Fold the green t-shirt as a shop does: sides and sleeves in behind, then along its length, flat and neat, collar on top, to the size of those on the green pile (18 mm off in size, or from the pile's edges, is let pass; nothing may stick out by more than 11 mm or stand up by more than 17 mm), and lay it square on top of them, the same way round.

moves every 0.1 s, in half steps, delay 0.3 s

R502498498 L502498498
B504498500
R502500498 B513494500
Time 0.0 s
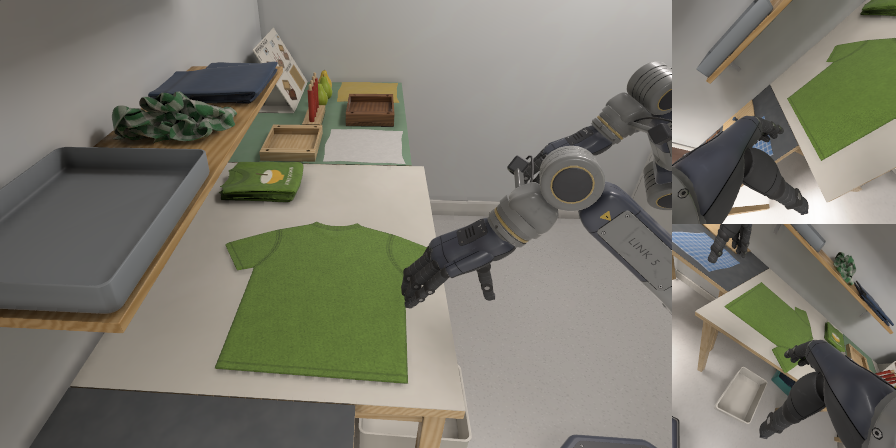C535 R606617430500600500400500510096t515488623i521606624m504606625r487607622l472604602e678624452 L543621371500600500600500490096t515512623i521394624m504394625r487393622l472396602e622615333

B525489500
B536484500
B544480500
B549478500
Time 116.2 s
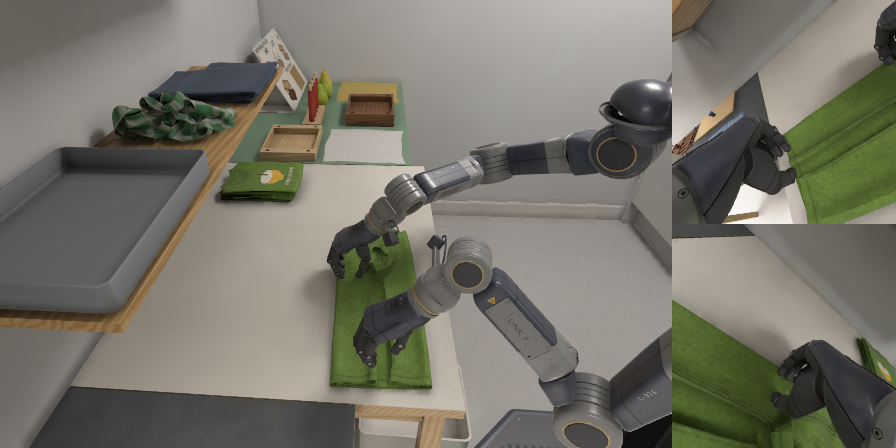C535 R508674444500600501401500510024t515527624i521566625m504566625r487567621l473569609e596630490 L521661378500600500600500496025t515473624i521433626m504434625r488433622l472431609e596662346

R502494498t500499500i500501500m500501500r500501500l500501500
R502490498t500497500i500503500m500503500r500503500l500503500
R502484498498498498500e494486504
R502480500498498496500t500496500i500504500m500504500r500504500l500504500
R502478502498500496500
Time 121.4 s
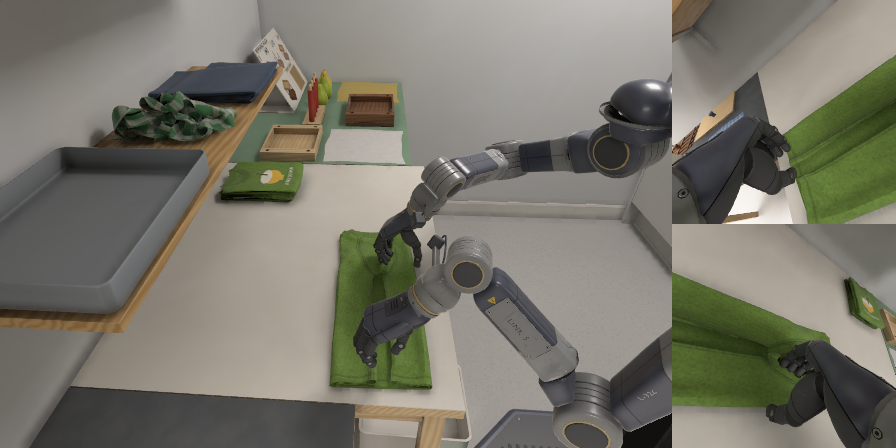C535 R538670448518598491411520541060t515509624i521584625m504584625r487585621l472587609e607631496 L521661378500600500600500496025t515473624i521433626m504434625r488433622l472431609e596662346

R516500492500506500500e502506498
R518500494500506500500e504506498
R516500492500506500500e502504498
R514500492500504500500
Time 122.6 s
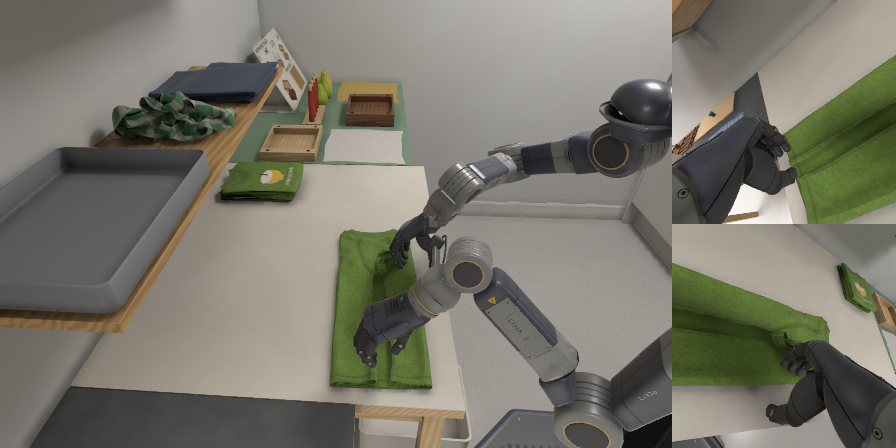C535 R546671446518598490416521550060t515509624i521584625m504584625r487585621l472587609e609633496 L521661378500600500600500496025t515473624i521433626m504434625r488433622l472431609e596662346

R500484502502506504500t500507500i500496501m500498500
R498480504504506506500t500504500i500496500m500497500r500497500
R496478508504508506500i500498500m500499500r500497500l500497500
R494478510504510506500t501512498i500493499m500496499r500495500l500495500
R492484512504512506500t500502500i500497500m500496500r500497500l500498500
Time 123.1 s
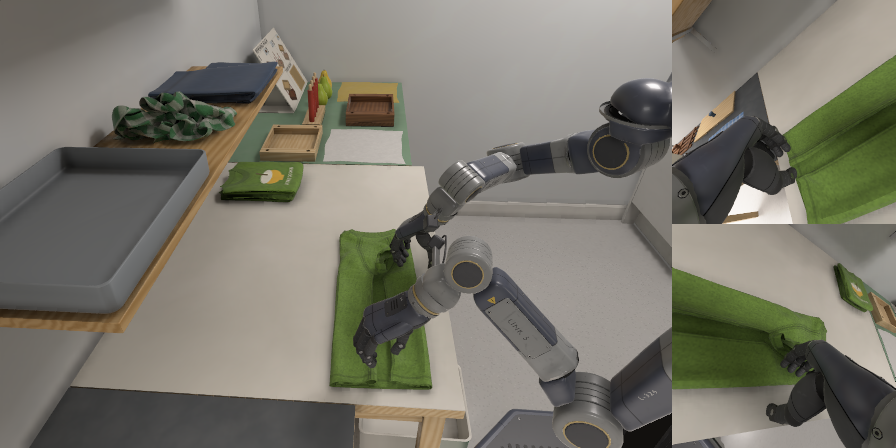C535 R546669446516598490417519552057t515511624i521583625m504583625r487582622l472584609e609633496 L521661378500600500600500496025t515473624i521433626m504434625r488433622l472431609e596662346

R490492514504516504500t500506500i500496500m500497500r500496500l500496500
R488496514504520504500t501515497i500491499m500494499
R486496516504520504500t500502500i500497500m500495500r500496500l501496500
R486496518504520504500t500498500m500499500e486492498
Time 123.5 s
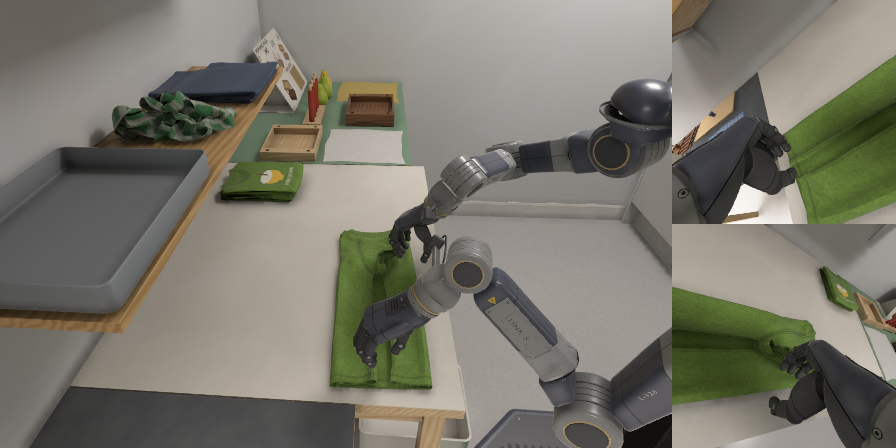C535 R544665448511599492420514558043t516520624i521576625m504579625r487578622l472580609e607632496 L521661378500600500600500496025t515473624i521433626m504434625r488433622l472431609e596662346

R484496518506520504500t499501500i500499500m500499500r500496500l500496500
R484498518506520504500t500498500i500501500m500500501l500497500
R482498520504520504500t500507500i500496500m500497500r500497500l500496500
R482498518504520504500t500499501i500498500
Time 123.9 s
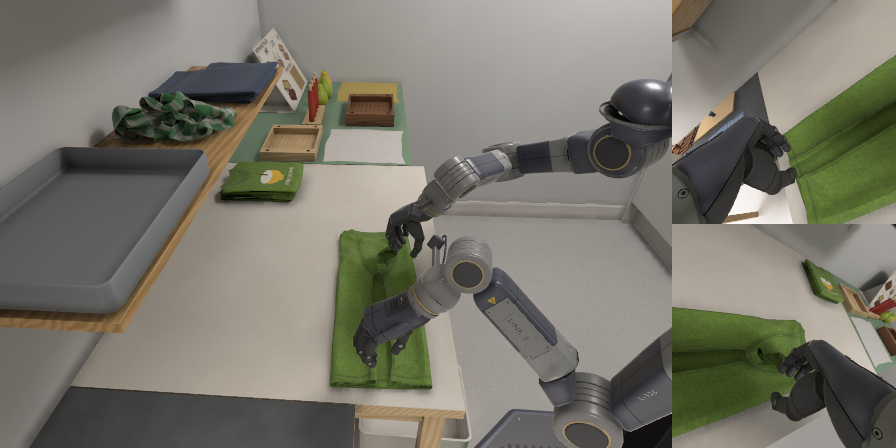C535 R540665452507600493429510570034t516524624i521572625m504574625r487574622l473576609e605631495 L521661378500600500600500496025t515473624i521433626m504434625r488433622l472431609e596662346

R482498516504520504500t500502500i500499500r500498500
R482500516504518504500t501512497i500494499m500495499
R484504516506516504500t500499500i500501500m500500501l500499500
R484510516506514502500t500504500i500497500m500499500r500499500
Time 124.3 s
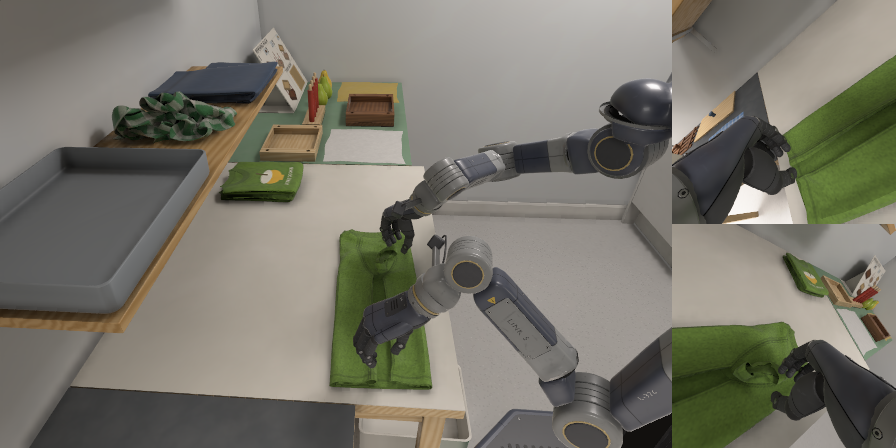C535 R536664457504600496441506580029t515527624i521569625m504572625r487570622l473572610e602631493 L521661378500600500600500496025t515473624i521433626m504434625r488433622l472431609e596662346

R486514512504514502500t499493502i500501501m500498501
R492518506502510502500t500502500i500499500m500498500
R500520500t499495501i500501500
R502520498e502502500
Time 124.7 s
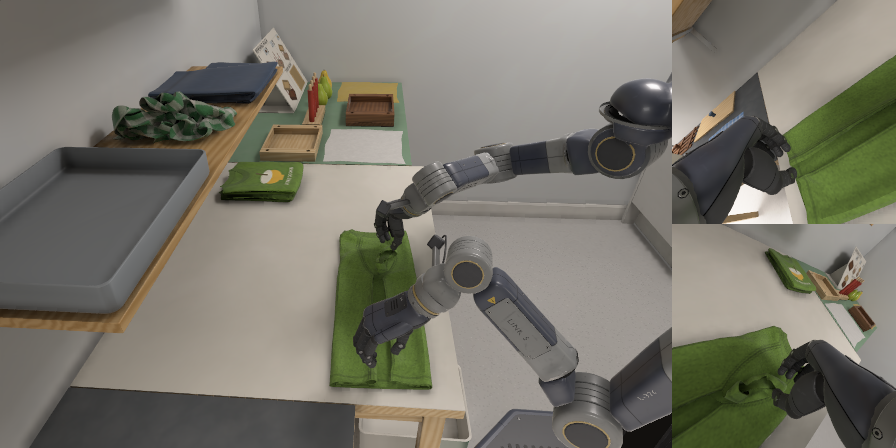C535 R532666461501600499451502587024t516530623i521568625m504570625r487569622l472571610e599631492 L521661378500600500600500496025t515473624i521433626m504434625r488433622l472431609e596662346

R502518498
R502514498
R502510498
R502504500
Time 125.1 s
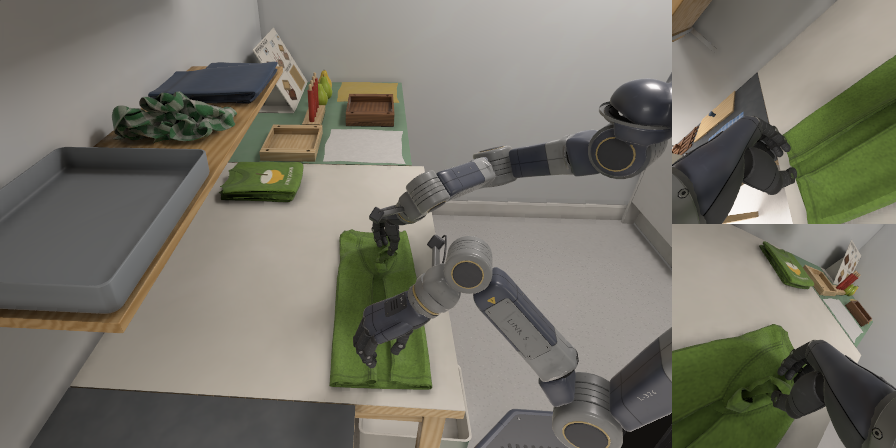C535 R531671462501600500455500589027t515526624i521568625m504568625r487569621l472571610e599632491 L521661378500600500600500496025t515473624i521433626m504434625r488433622l472431609e596662346

hold
hold
hold
Rt500503499m500499499r500495500l500494500
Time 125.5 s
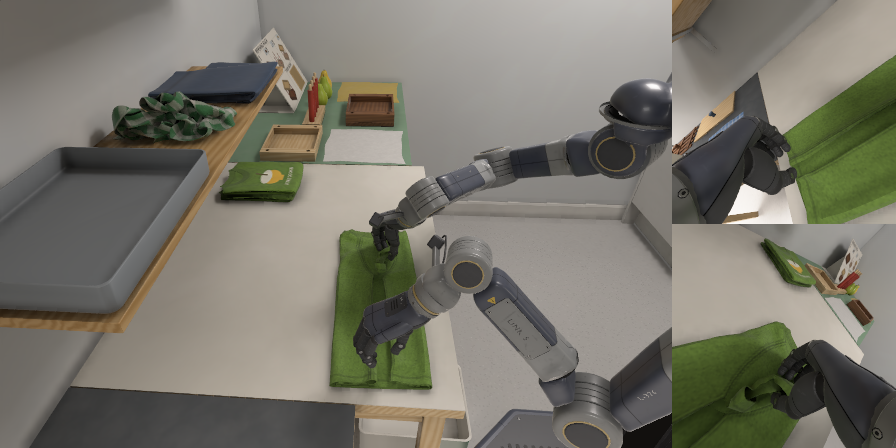C535 R531673462500600500455500589028t515526625i521568625m504568625r487569621l472571610e599633490 L521661378500600500600500496025t515473624i521433626m504434625r488433622l472431609e596662346

R500500498t501510498i500497499m500497499
Rt500504500i500496500m500495500l500496500
R500498500t500502501r500497500l500497500
R500498500t500501501i500498501m500496501
R498498500502502502500t500503500i500497500m500496500r500496500l500497500
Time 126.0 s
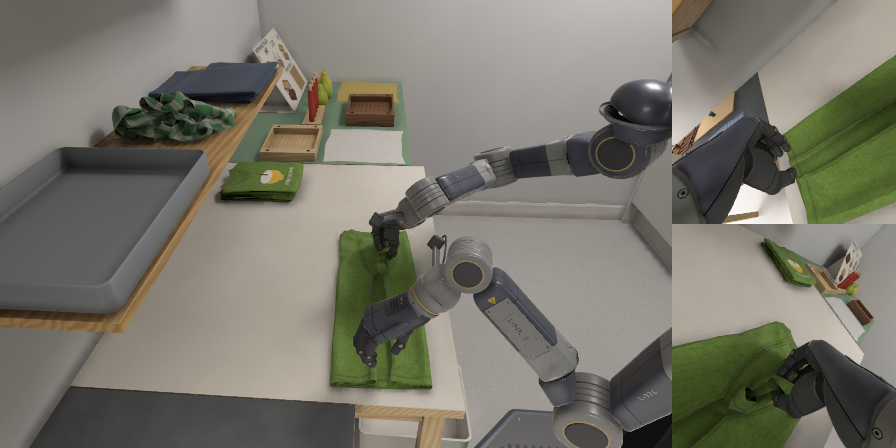C535 R530673462501600500455500589020t515531623i521566625m504566625r487564622l472566610e599633490 L521661378500600500600500496025t515473624i521433626m504434625r488433622l472431609e596662346

Rt500504500i500496500m500496500
R500500498500500500500t500505500i500495500m500495500r500496500l500496500
Ri500496500
R500498500t500505500i500495500m500495500r500495500l500494500
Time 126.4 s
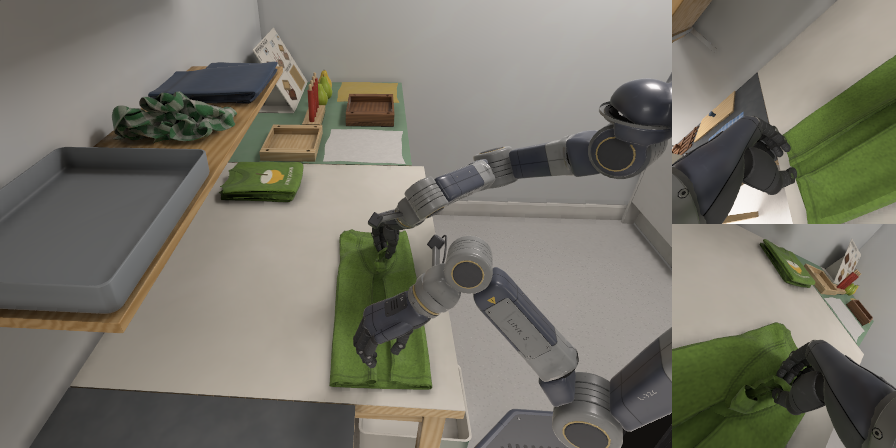C535 R530673462500600500456499590013t515533624i521562625m504560625r487560622l472562610e599633490 L521661378500600500600500496025t515473624i521433626m504434625r488433622l472431609e596662346

R500498500t500505500i500495500m500495500r500495500l500494500
Rt500505500i500495500m500495500r500495500l501494500
Rt500505500i500495500m500494500r500495500l501494499
Rt500506500i500495500m500494500r500495500l500495499
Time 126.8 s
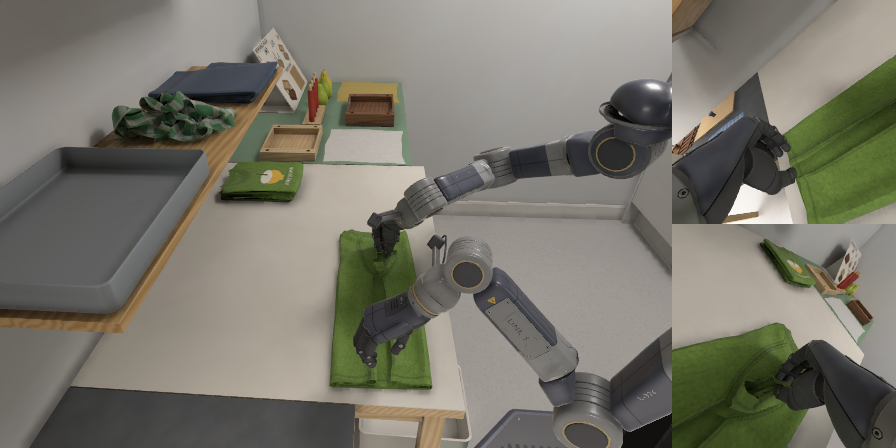C535 R530673462500600500456500590001t515539625i521556625m504555626r487555622l472556610e599633490 L521661378500600500600500496025t515473624i521433626m504434625r488433622l472431609e596662346

Ri500494499m500495499r500495500
Rt500508498
Rt502525491i498485494m501492496
Rt504539482i497478490m502488494
